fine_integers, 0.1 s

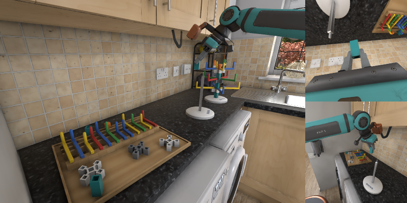R 719 132 323, 51 33 -80, -54 84 0, 23. Base. Camera 132 698 363, 85 -43 -31, -46 -89 -2
71911,13156,32263,-7059,24057,2409,2273,0,0,0

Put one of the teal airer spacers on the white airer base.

73460,7469,33725,-7803,23876,2665,0,3,5,0
